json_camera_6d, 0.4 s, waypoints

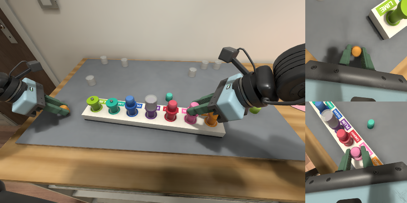R 118 16 356, -53 27 80, 57 -58 58, 26. L -310 25 439, 41 40 82, 56 60 -57, 25. Base. Head 10 46. Camera 368, 0 -70 -72
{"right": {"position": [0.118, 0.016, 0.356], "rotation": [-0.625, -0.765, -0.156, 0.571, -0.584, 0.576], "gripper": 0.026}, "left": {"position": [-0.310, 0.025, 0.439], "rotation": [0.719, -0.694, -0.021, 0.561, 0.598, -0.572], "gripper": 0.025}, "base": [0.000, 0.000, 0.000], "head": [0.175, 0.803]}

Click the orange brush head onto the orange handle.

{"right": {"position": [0.118, 0.013, 0.352], "rotation": [-0.639, -0.759, -0.125, 0.571, -0.577, 0.584], "gripper": 0.001}, "left": {"position": [-0.288, -0.013, 0.397], "rotation": [0.734, -0.678, -0.037, 0.535, 0.611, -0.584], "gripper": 0.000}, "base": [0.000, 0.000, 0.000], "head": [0.175, 0.801]}
